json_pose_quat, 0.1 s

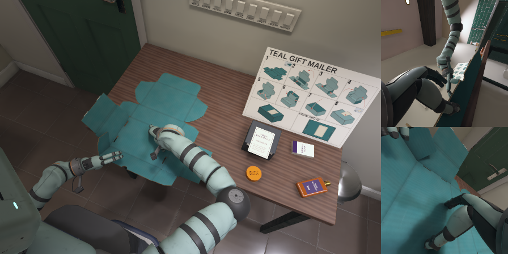R 530 -52 813, 2 2 -100, 52 86 2, 81, tips 13 -9 103, 18 88 105, 2 91 105. L 392 45 853, 71 -47 -52, -19 58 -79, 52, tips 14 -5 105, 18 -70 105, 4 -70 105. Base. Camera 176 -321 1686, 46 17 -87, 37 -93 2
{"right": {"position": [0.530, -0.052, 0.813], "rotation": [0.006, 0.269, 0.963, 0.010], "gripper": 0.081, "thumb": [0.013, -0.009, 0.103], "index": [0.018, 0.088, 0.105], "middle": [0.002, 0.091, 0.105]}, "left": {"position": [0.392, 0.045, 0.853], "rotation": [0.311, -0.256, 0.834, -0.378], "gripper": 0.052, "thumb": [0.014, -0.005, 0.105], "index": [0.018, -0.070, 0.105], "middle": [0.004, -0.070, 0.105]}, "base": [0.000, 0.000, 0.000]}

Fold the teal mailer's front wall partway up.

{"right": {"position": [0.530, -0.053, 0.801], "rotation": [0.000, 0.271, 0.963, 0.000], "thumb": [0.014, -0.006, 0.103], "index": [0.018, 0.089, 0.104], "middle": [0.001, 0.093, 0.105]}, "left": {"position": [0.410, 0.045, 0.873], "rotation": [0.311, -0.256, 0.834, -0.377], "gripper": 0.040, "thumb": [0.012, -0.010, 0.104], "middle": [0.004, -0.069, 0.105]}}
